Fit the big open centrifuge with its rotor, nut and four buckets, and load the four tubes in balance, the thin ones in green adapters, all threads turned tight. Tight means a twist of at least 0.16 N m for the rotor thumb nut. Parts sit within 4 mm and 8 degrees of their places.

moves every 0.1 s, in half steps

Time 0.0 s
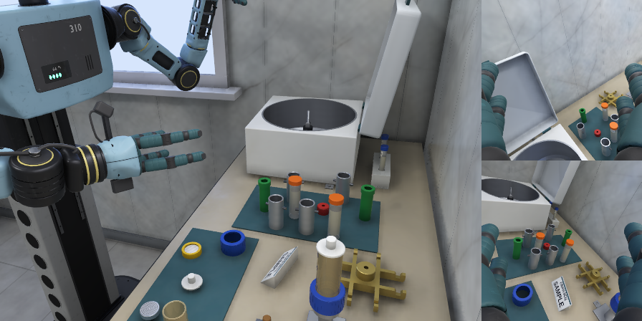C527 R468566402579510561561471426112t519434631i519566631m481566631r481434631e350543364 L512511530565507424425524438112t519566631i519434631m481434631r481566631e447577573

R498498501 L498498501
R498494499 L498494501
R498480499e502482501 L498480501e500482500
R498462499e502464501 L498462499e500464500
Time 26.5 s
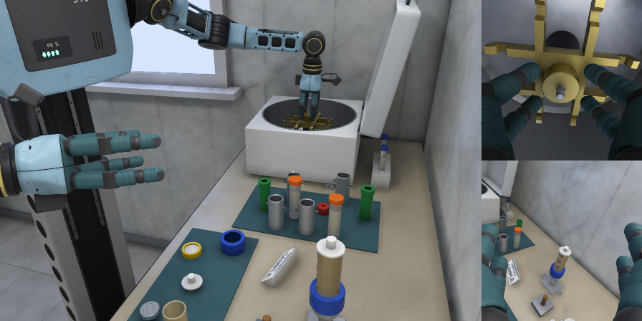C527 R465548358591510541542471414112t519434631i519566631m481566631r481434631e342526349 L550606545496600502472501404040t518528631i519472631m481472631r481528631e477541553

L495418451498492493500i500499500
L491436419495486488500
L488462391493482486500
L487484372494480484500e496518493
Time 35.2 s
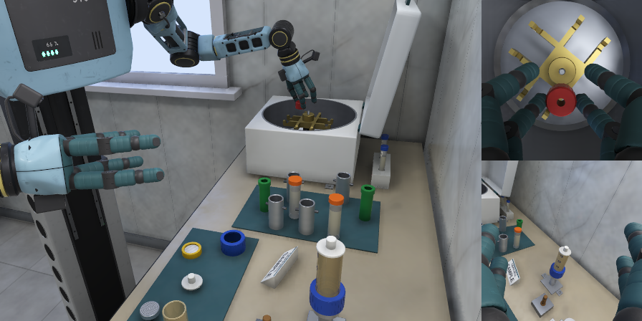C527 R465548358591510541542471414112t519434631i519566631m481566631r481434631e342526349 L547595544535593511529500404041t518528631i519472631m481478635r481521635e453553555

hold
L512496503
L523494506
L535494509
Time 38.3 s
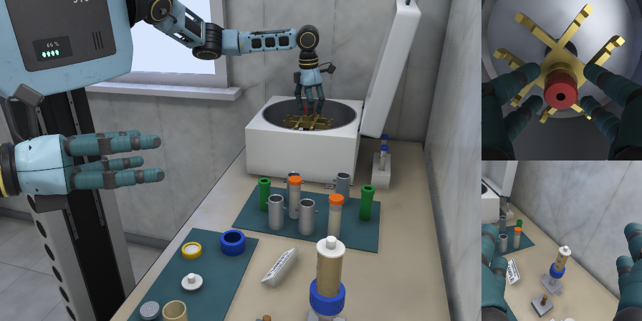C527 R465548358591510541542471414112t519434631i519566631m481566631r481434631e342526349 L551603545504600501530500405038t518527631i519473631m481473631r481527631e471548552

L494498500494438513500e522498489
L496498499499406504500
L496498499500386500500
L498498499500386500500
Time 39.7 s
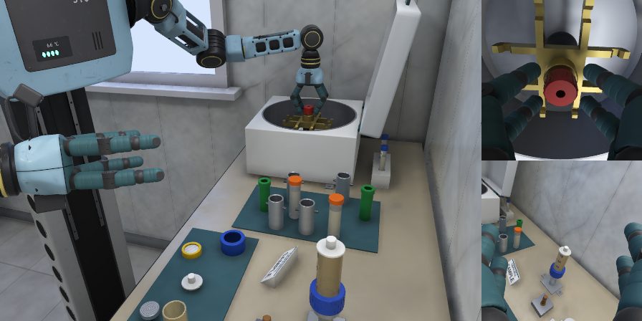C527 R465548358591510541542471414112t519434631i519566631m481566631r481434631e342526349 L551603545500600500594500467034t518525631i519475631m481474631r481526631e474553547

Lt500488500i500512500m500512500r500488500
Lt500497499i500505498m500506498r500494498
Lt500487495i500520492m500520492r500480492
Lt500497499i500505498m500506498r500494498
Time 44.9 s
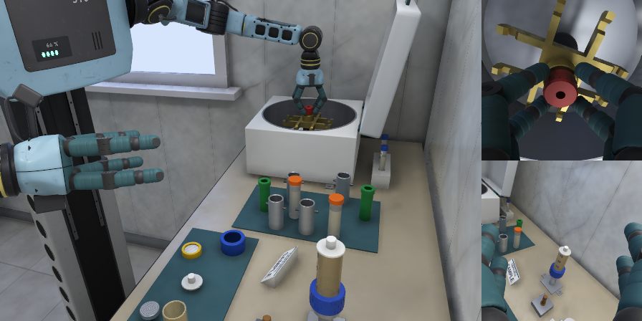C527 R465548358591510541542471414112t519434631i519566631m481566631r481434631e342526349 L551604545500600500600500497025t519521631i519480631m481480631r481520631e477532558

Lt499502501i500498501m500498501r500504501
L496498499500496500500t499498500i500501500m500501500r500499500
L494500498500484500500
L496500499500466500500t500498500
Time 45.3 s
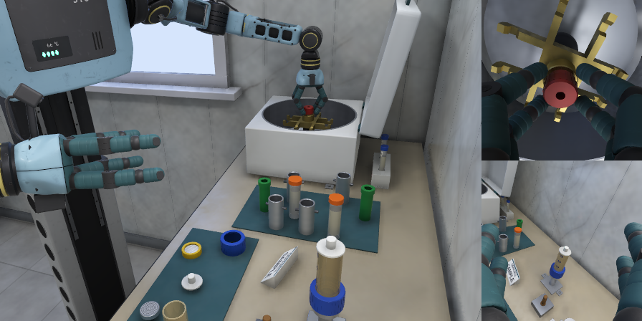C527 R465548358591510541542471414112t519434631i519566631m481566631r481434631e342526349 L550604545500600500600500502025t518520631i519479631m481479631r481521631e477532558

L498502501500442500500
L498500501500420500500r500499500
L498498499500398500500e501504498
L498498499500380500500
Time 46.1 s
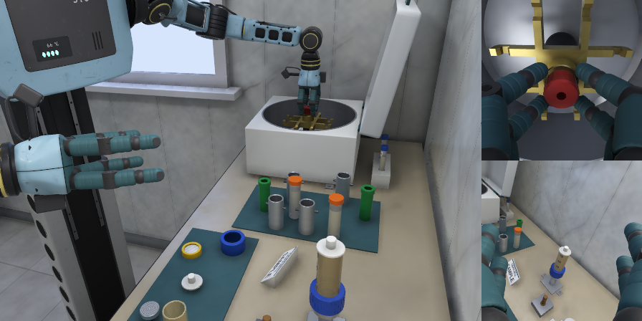C527 R465548358591510541542471414112t519434631i519566631m481566631r481434631e342526349 L550604545500600500527500596024t518520631i519480631m481479631r481520631e476535557

L498498499500362500500
L498498499500362500500
L498498499500362500500
L498500501500362500500e498514493
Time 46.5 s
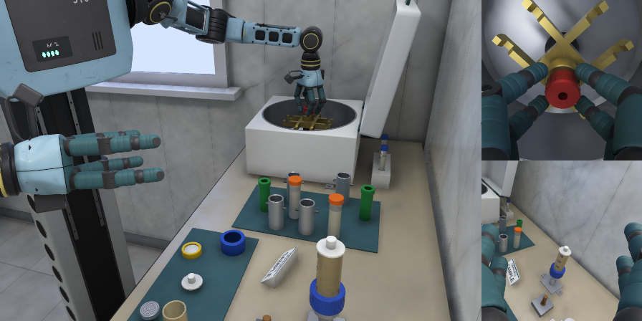C527 R465548358591510541542471414112t519434631i519566631m481566631r481434631e342526349 L551604545500600500457500590024t518520631i519480631m481480631r481520631e475538556

L498498501500362500500
L498498501500362500500
L496498501500362500500
L496498499500362500500
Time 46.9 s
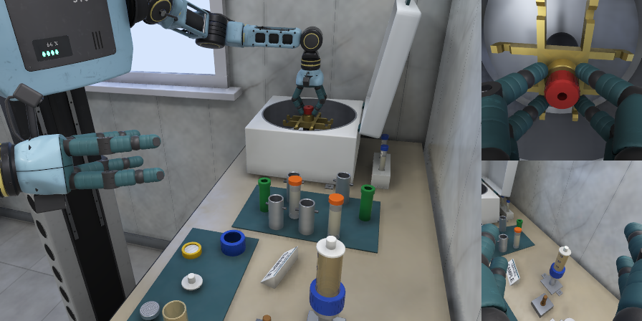C527 R465548358591510541542471414112t519434631i519566631m481566631r481434631e342525349 L550604546499600500402499522024t518520631i519480631m481480631r481520631e475541555

L498498499501362498500e496520491
L498498499501362498500
L498498499500362500500
L498500499500362500500
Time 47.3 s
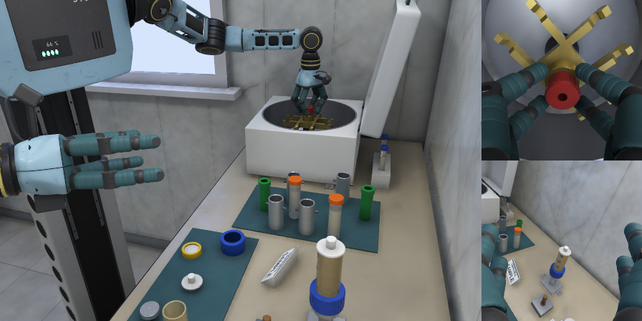C527 R465548358591510541542471414112t519434631i519566631m481566631r481434631e342525349 L551604545500600500412500453024t518520631i519480631m481480631r481520631e474545553

L498500501500362500500
L496500501500362500500e498526485
L498498499500362500500
L498498499502362501500
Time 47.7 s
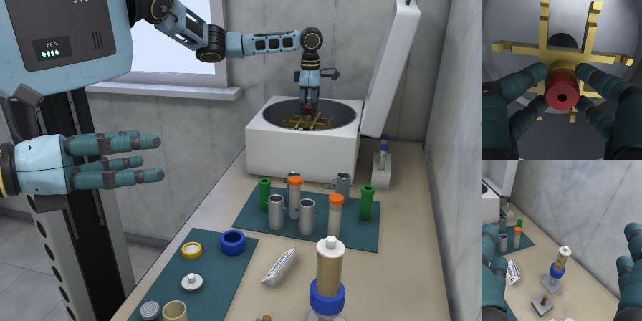C527 R465548358591510541542471414112t519434631i519566631m481566631r481434631e342526349 L551604545500600499483499401024t518520631i519480631m481480631r481520631e474550550

L498498499502362501500
L496498499502362501500
L496498499500362500500e501528473
L498498501500366500500
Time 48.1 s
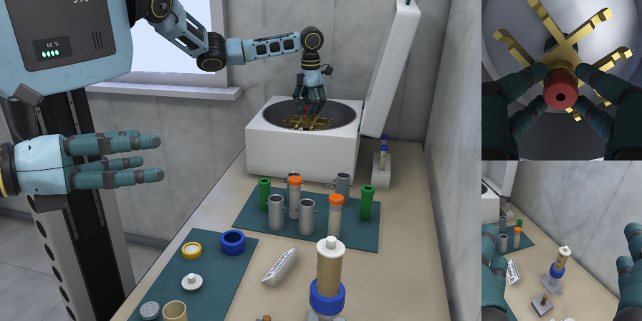C527 R465548358591510541542471414112t519434631i519566631m481566631r481434631e342526349 L550604545500600500560500420024t518520631i519480631m481480631r481520631e474555545

L498500501500376500500
L498500499502394501500
L498498499502430501500
L498498499
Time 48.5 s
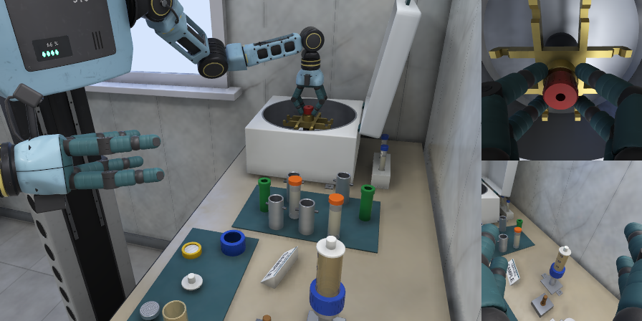C527 R465548358591510541542471414112t519434631i519566631m481566631r481434631e342526349 L551604545500600500593500464024t518520631i519480631m481480631r481520631e475559541

L498498499500488500500
hold
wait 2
Lt500494500i500505500m500505500r500495500
hold
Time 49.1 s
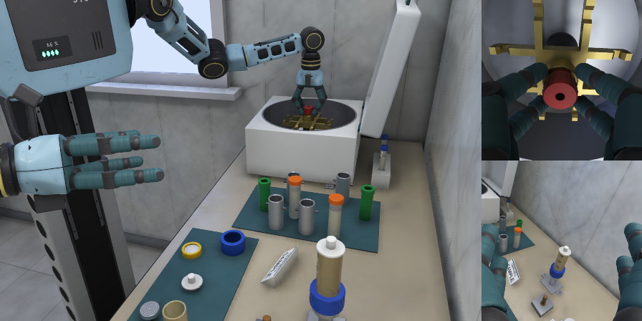C527 R465548358591510541542471414112t519434631i519566631m481566631r481434631e342526349 L551604545500600500594500467022t518519631i519480631m481480631r481520631e475559540

L496498501t500494500i500505500m500505500r500495500
Lt500495500i500505500m500505500r500495500
Li500505500m500505500r500495500
Lt500491496i500513495m500513495r500488495
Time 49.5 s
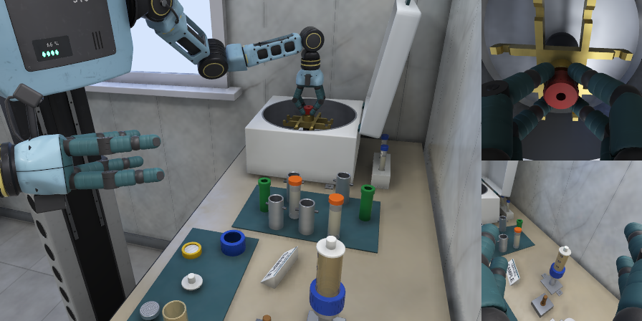C527 R465548358591510541542471414112t519434631i519566631m481566631r481434631e342526349 L550604545500600500594500467011t518513632i519486631m481486631r481514631e475559540

Lt500486493i500520490m500521490r500480490
Lt500488494i500516491m500517491r500484492
L498496499501518498500t500492496i500512494m500512494r500489494
L498496499501548498500t500494497i500510495m500510495r500490495
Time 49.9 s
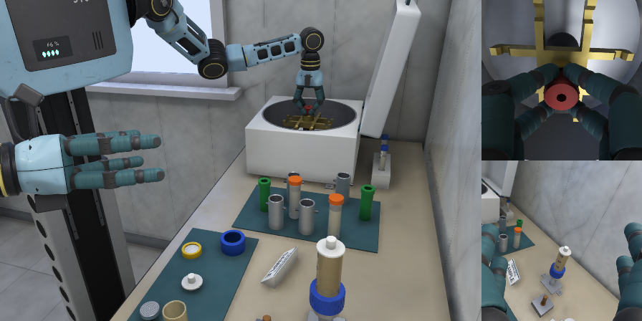C527 R465548358591510541542471414112t519434631i519566631m481566631r481434631e342526349 L550604545500600500594500465003t519509629i519490630m481490630r481510629e475559540

L498496499500584500500e497478526
L498496499500612500500i500512495m500511495r500489495
L498496499500630500500t499492497i500514494m500513494r500487494
L498496499498638499500t499490496i500517492m500517492r500484492
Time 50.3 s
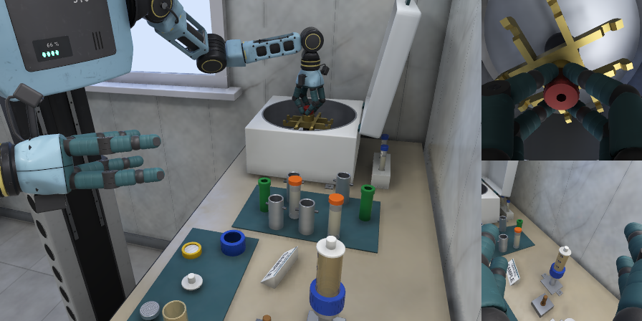C527 R465548358591510541542471414112t519434631i519566631m481566631r481434631e342526349 L550604545500600500559500419003t519508629i519489630m481490630r481510629e474555545

L498496499498640499500t499489495i500519490m500519490r500482491
L498496501498640499500t499489494i500520489r500481490e501466527
L498496501501640498500t499490495i500518491r500483491
L498496499501642498500t499491495i500517491m500517491
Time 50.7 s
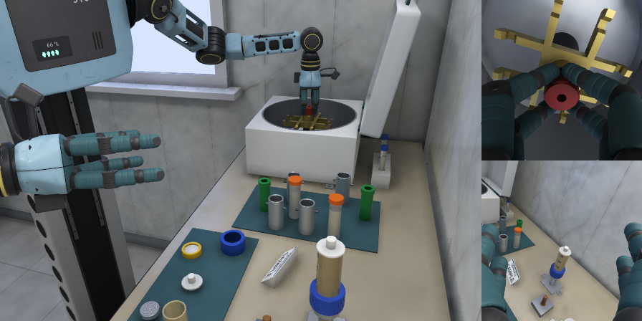C527 R465548358591510541542471414112t519434631i519566631m481566631r481434631e342526349 L550604545500600500481500402001t519508629i519490629m481491629r481510629e474550549

L498494499500642500500i500516492m500516492r500484492
L500494500500642500500t499491496
L500494500498642499500m500516491
L498494499498642499500t499490495i500518491m500517491r500482491e506468516
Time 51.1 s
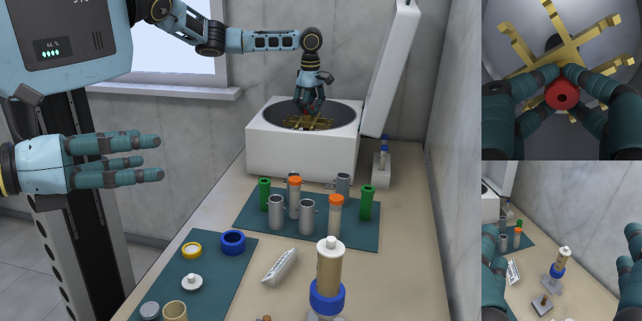C527 R465548358591510541542471414112t519434631i519566631m481566631r481434631e342526349 L550604545500600500415500448002t519508629i519490629m481491629r481510629e474546552

L498494499500640500500
L498494499500640500500
L498494499500642500500
L498494499500642500500
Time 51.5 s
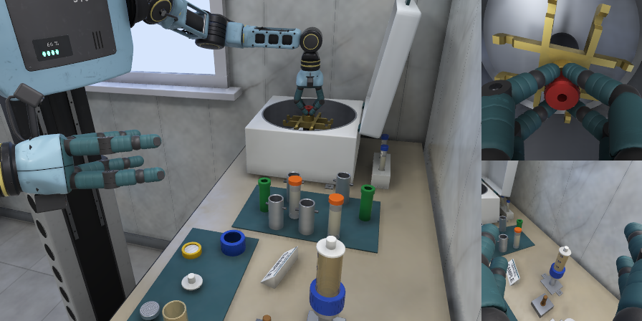C527 R465548358591510541542471414112t519434631i519566631m481566631r481434631e342525349 L550605545500600500404500527001t519508629i519491629m481491629r481510629e475541555

L498494499500642500500i500516491r500483491
L498494499500642500500
L498494499500642500500e506476508
L498494499500640500500
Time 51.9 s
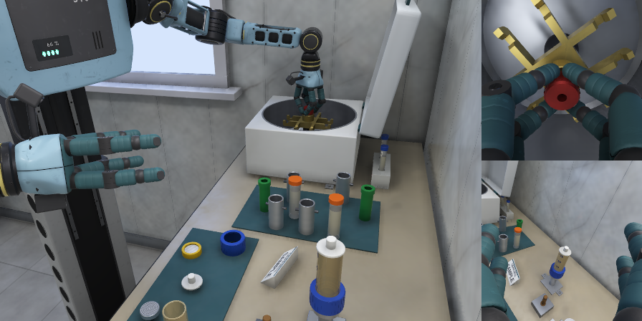C527 R465548358591510541542471414112t519434631i519566631m481566631r481434631e342525349 L550605545500600500455500589001t519508629i519490629m481491629r481510629e475538556

L498494499500640500500
L498494499498642499500
L498494499500642500500
L498494499500642500500
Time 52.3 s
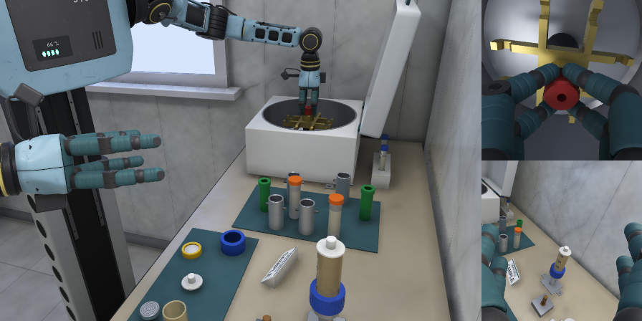C527 R465548358591510541542471414112t519434631i519566631m481566631r481434631e342526349 L550605545500600500536500593001t519508629i519490629m481491629r481510629e476535557

L498494499500642500500i500518491e505480503
L498494499500642500500
L498494499500634500500
L498494499500620500500
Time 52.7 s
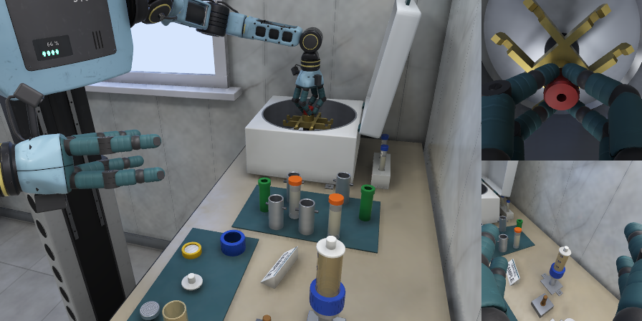C527 R465548358591510541542471414112t519434631i519566631m481566631r481434631e342525349 L550605545500600500589500546001t519508629i519490629m481491629r481510629e477533557

L498494499500590500500
L498494499501554498500
hold
hold
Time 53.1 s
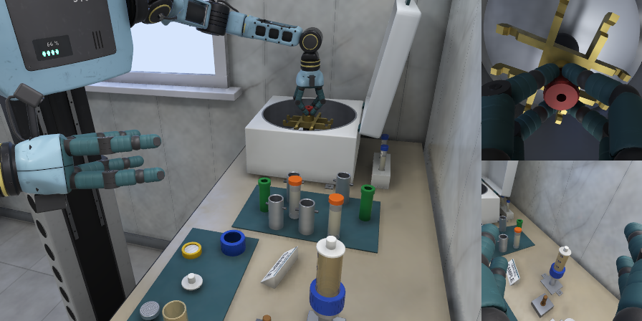C527 R465548358591510541542471414112t519434631i519566631m481566631r481434631e342525349 L550605545500600500600500498001t519508629i519490629m481491629r481509629e477532557

hold
hold
Lr500483491
Lt499495497i500512494m500511494r500489494
Lt499505500i500500499m500499499r500501499
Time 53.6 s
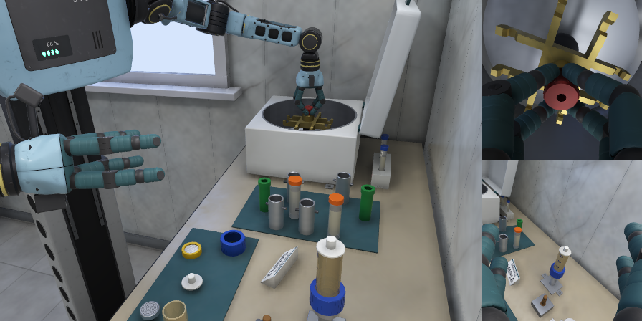C527 R465548358591510541542471414112t519434631i519566631m481566631r481434631e342525349 L550605545500600500600500497002t519508629i519490629m481490629r481510629e476532557

Lt499511502i500491502m500490502r500509502
Lt499512502i500490501m500490501r500511502
Lt500511502i500490501m500490501r500511502
Lt500504501i500493501m500494501r500506501
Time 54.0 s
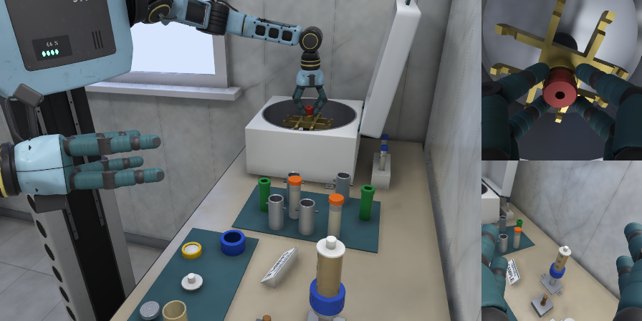C527 R465548358591510541542471414112t519434631i519566631m481566631r481434631e342525349 L551604545501600500600500497025t518521631i519480631m481480631r481520631e477532557

Li500498500m500498500r500502500
L498498501499494502500t500499500i500501500r500499500
L498498501500468500500t500499500m500501500r500499500
L498498501500434500500e500500500
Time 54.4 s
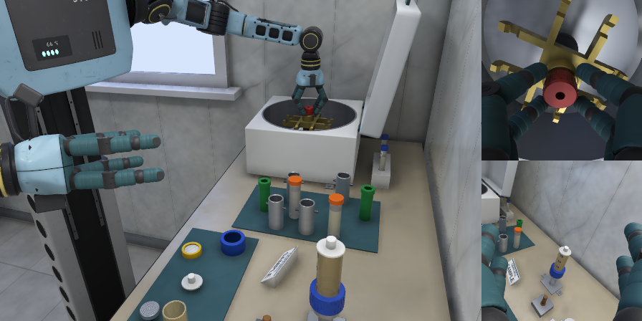C527 R465548358591510541542471414112t519434631i519566631m481566631r481434631e342525349 L551604545500600500600500507025t518521631i519479631m481479631r481520631e477532557

L496498499500400500500
L496498499500378500500
L498498499500366500500
L498498501500360500500e499508498
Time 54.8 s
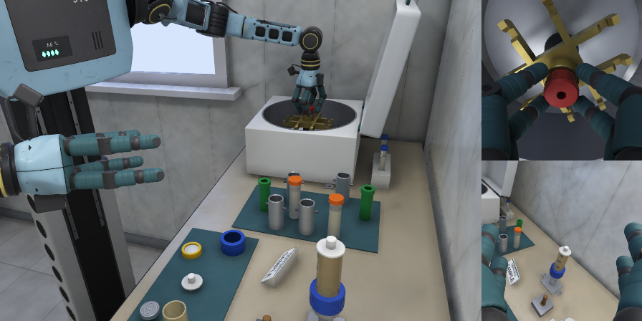C527 R465548358591510541542471414112t519434631i519566631m481566631r481434631e342526349 L551604545500600500571500570024t518520631i519480631m481480631r481520631e476534557

L498498501500360500500
L498498501500358500500
L498498499500358500500
L498498499500358500500
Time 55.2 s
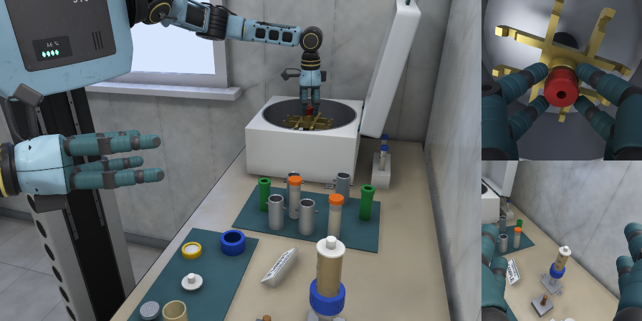C527 R465548358591510541542471414112t519434631i519566631m481566631r481434631e342526349 L551604545500600500496500600024t518520631i519480631m481480631r481520631e476536557

L496498499500360500500e497514495
L498498501500360500500
L498498499500358500500
L498500501500358500500
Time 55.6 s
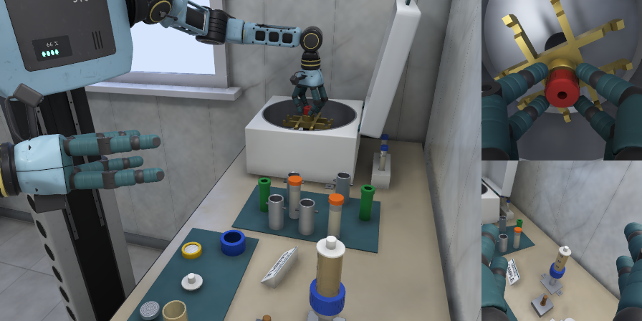C527 R465548358591510541542471414112t519434631i519566631m481566631r481434631e342525349 L551604545500600500424500565024t518520631i519480631m481480631r481520631e475539556

L498498499501358498500e498518493
L496498501500360500500
L496498499500360500500
L498498499500358500500
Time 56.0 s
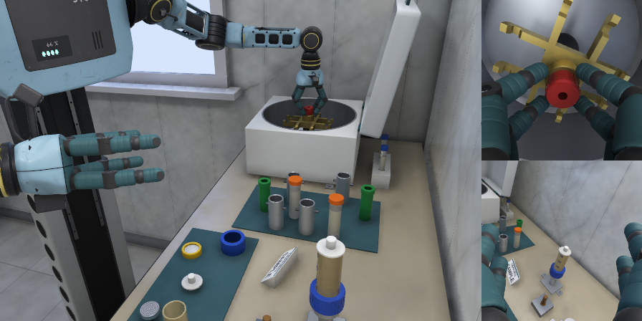C527 R465548358591510541542471414112t519434631i519566631m481566631r481434631e342525349 L550604545500600500401500488024t518520631i519480631m481480631r481520631e475542554

L498500499500358500500
L498498499500358500500e499522487
L496498501500360500500
L498498501502360501500
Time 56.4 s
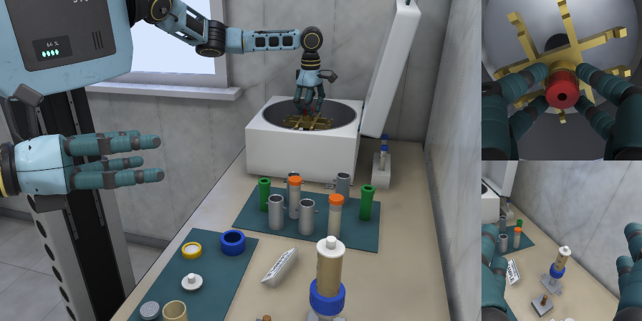C527 R465548358591510541542471414112t519434631i519566631m481566631r481434631e342525349 L550604545500600499442499419024t518520631i519480631m481480631r481520631e474546552

L498500501502360501500
L498498499502358501500
L498498499500358500500e499528479
L496498499501358498500
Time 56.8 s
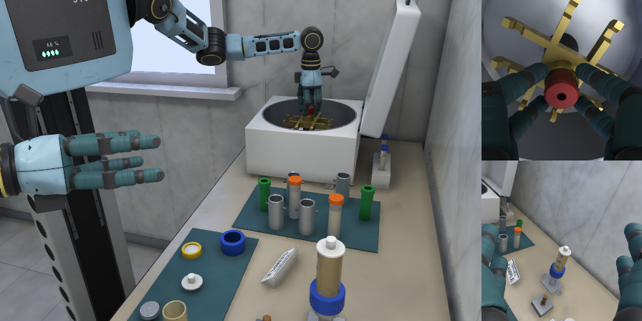C527 R465548358591510541542471414112t519434631i519566631m481566631r481434631e342526349 L551604545500600499521500402024t518520631i519480631m481480631r481520631e474551548

L498498499502360499500
L496498499502362501500
L498500499500372500500
L498500499500390500500e504520476
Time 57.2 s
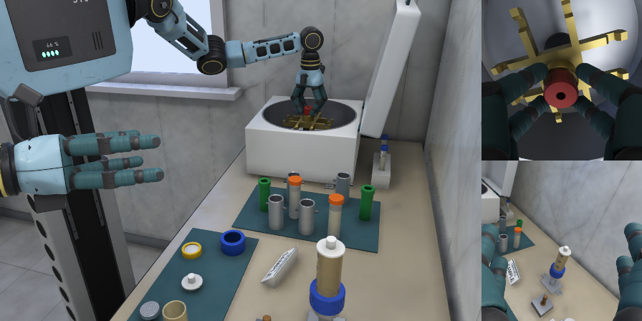C527 R465548358591510541542471414112t519434631i519566631m481566631r481434631e342526349 L551604545500600500584500446024t518520631i519480631m481480631r481520631e474557543

L498500501500428500500
hold
L498498499500488500500
hold
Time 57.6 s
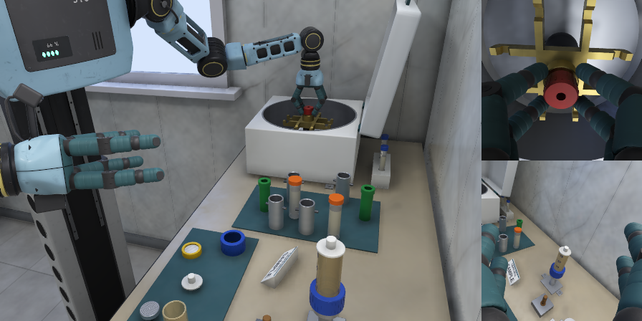C527 R465548358591510541542471414112t519434631i519566631m481566631r481434631e342526349 L550604545500600500594500467024t518520631i519480631m481480631r481520631e474558542

hold
hold
L498498501t500495500i500505500m500504500r500495500
hold
Lt500495500m500504500
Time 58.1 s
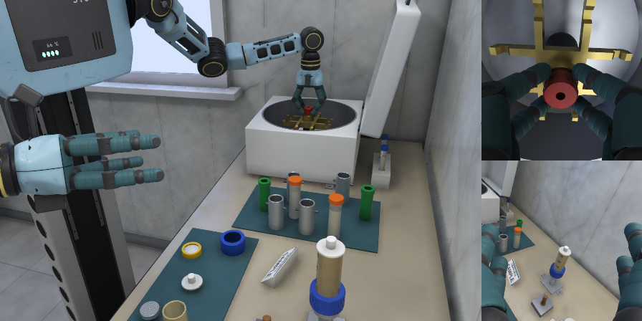C527 R465548358591510541542471414112t519434631i519566631m481566631r481434631e342526349 L551604545500600500594500467016t518516631i519484631m481483631r481516631e475558542

Lt500495500i500505500m500504500r500495500
Lt500495500i500505500m500504500r500495500
Lm500504500
Lt500497498i500505498m500505498r500495498
Lt500490495i500516492m500515493r500484492
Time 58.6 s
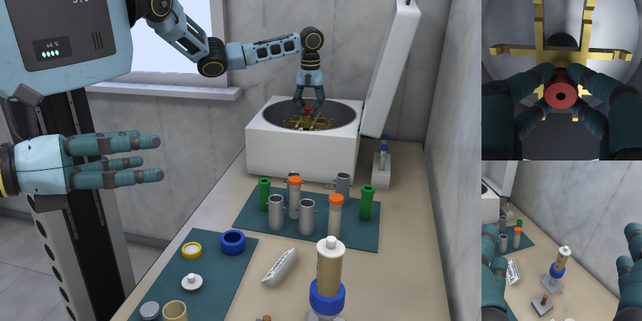C527 R465548358591510541542471414112t519434631i519566631m481566631r481434631e342526349 L551604545500600500594500467009t518512631i519487631m481486631r481513631e475558542

L498498499500516500500t500485492i500524487m500523488r500476487
L498498499500548500500t500490495i500517492m500517492r500482491
L498496499500584500500t500492497i500514494m500514494r500486494
L498496501501612498500i500515493m500515493r500486493
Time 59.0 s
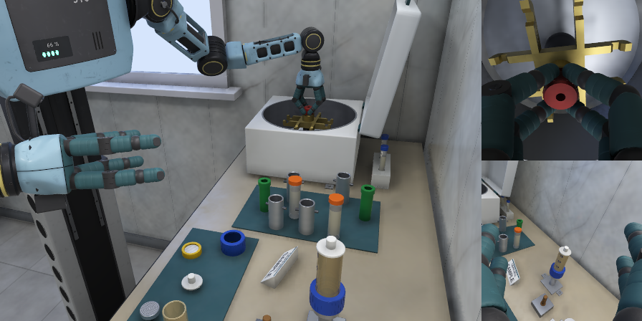C527 R465548358591510541542471414112t519434631i519566631m481566631r481434631e342526349 L551604545500600500584500446002t519508629i519490630m481489629r481509629e474557543

L498496501501630498500t499490496i500518491m500518492r500483492
L498496501500638500500t499489495i500520490m500519491r500481490e498466531
L498496499500640500500i500519490
L498496499498640499500t499490495i500518491m500516491r500483491
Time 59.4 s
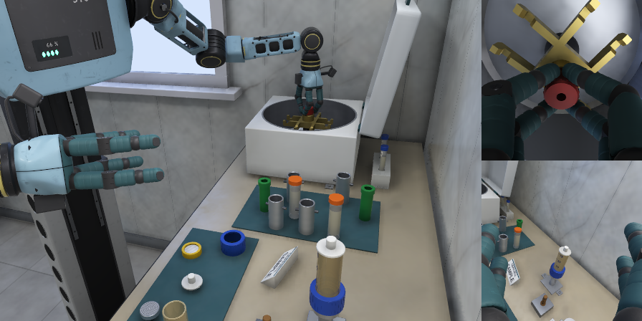C527 R465548358591510541542471414112t519434631i519566631m481566631r481434631e342526349 L550604545500600500522501403001t519508629i519491629m481490629r481509629e474552548

L498496499498642499500t499491496i500516492m500515492r500484492
L498496499498642499500t499492496i500515493m500514493r500485493
L500496500500642500500t499492497i500514493m500513494e504464522
L500496500500642500500t499493497r500486493
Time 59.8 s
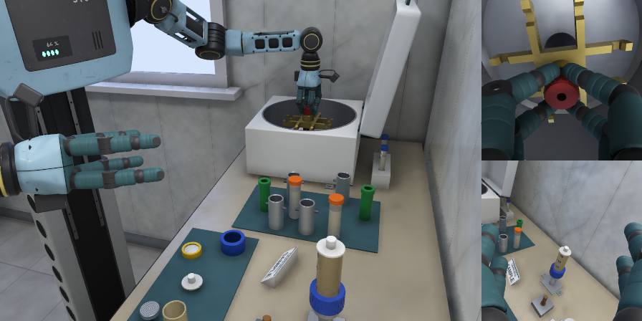C527 R465548358591510541542471414112t519434631i519566631m481566631r481434631e342526349 L550604545500600500452500412001t519508629i519491630m481490629r481509630e474547551

L500496500500642500500i500514494
L498496499500640500500i500513494m500512495
L498496499500640500500t499493497r500487494
L498496499498642499500
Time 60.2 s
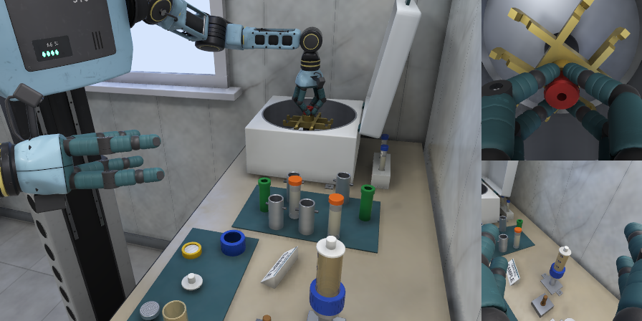C527 R465548358591510541542471414112t519434631i519566631m481566631r481434631e342526349 L550604545500600500403500476002t519509630i519491630m481490630r481510630e475542554

L498496499498642499500i501512495m501511495
L498496499500642500500t499494497i501511495e506474510
L498496499500642500500m501510495r501488494
L500496500500642500500i501511495r501488495
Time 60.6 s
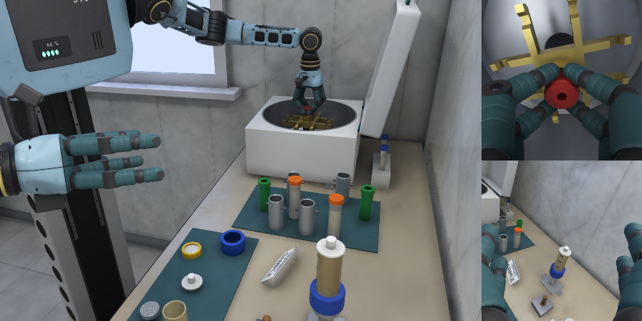C527 R465548358591510541542471414112t519434631i519566631m481566631r481434631e342526349 L550604545500600500423500564002t519509630i519490630m481490630r481510630e475539556

L498496499500640500500
L498496499500640500500t499493497i501512494m501511495r501487494
L498496499500642500500t499492497i501513494m501511495r501486494
L498496499500642500500e505480505
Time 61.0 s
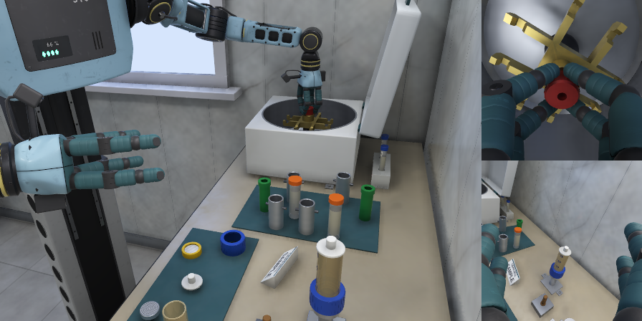C527 R465548358591510541542471414112t519434631i519566631m481566631r481434631e342526349 L550604545500600500495500600002t519509630i519490630m481490630r481510630e476536556

L500494500500642500500
L498494499500642500500
L498496499498642499500t499494497i501512494m501511495r501487494
L498496499498642499500i501511495m501510496r501489495
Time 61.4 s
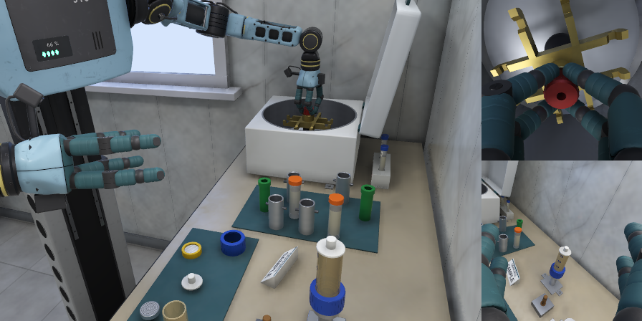C527 R465548358591510541542471414112t519434631i519566631m481566631r481434631e342526349 L550604545500600500563500578002t519509630i519490630m481490630r481509630e476534557

L498494499500634500500t499495498i501510495m501509496r501490495e503484503
L498494499501620498500i501510495m501509496r501490495
L498496499501590498500i501511495m501510495r501490495
L498496499500554500500i501511495m501510495r501490495
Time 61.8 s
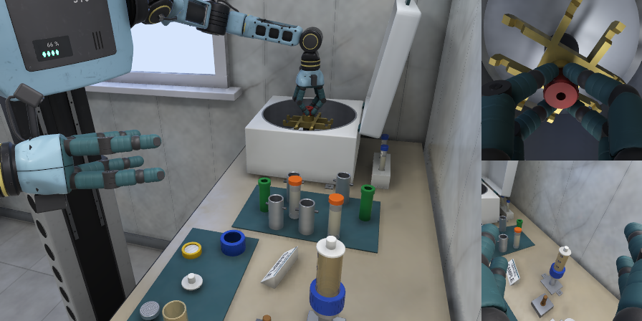C527 R465548358591510541542471414112t519434631i519566631m481566631r481434631e342526349 L550604545500600500600500508003t519509630i519490630m481490630r481509630e477532558

Lt499497498i501509496m501508496r501492496
Lt499498499i501507497m501506497r501494497
Li501507497m501506497r501494497
Lt499495498i501511495m501510495r501490495
Li501510496m501509496r501491496
Lt500498500i500503499m500503499r500497499
Lt500501500i500499500m500499500r500501500
Lt500504500i500497500m500497500r500504500
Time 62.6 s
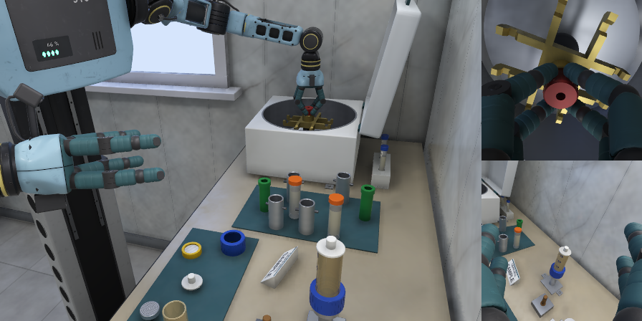C527 R465548358591510541542471414112t519434631i519566631m481566631r481434631e342526349 L551604545500600500600500498004t519509630i519489630m481489630r481510630e477532557

Lt500506500i500495500m500495500r500505500
Lt500510500i500492500m500492500r500509500
Lt499508501i500491500m500491501r500509501
Li500492500r500506501
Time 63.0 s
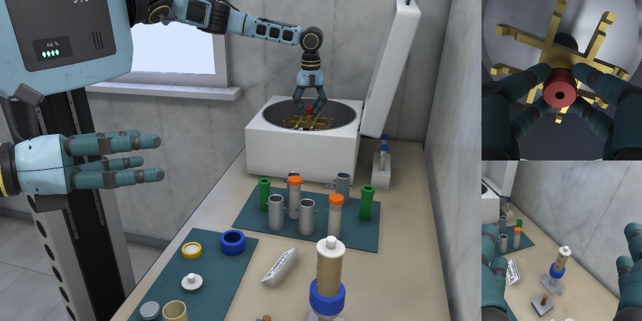C527 R465548358591510541542471414112t519434631i519566631m481566631r481434631e342526349 L551604545500600500600500498021t519518630i519482630m481481630r481518630e477531557

L496498501501494498500i500497501m500498501r500502501
L496498501501468498500i500501501
L498498501500434500500m500502500
L498498499500400500500e501504498
